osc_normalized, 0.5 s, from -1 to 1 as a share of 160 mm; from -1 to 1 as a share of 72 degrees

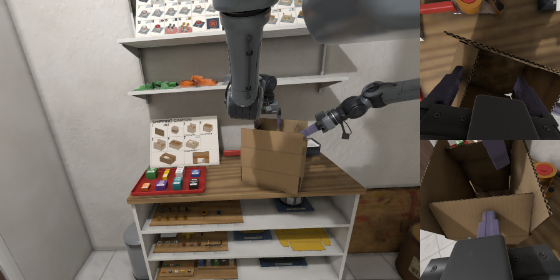R 535 -48 243, 27 77 -58, 94 -33 -1, 0. L 621 92 268, 28 -10 -96, -27 -96 2, 94. Base. Camera -328 284 545, 94 9 -34, 7 -100 -7

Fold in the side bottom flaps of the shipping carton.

[0.076, 0.161, -0.236, 0.000, 0.000, 0.000, 0.99, -0.068, -0.238, -0.357, 0.029, 0.063, 0.067, -1.00, 0.000, 0.000, 0.000]
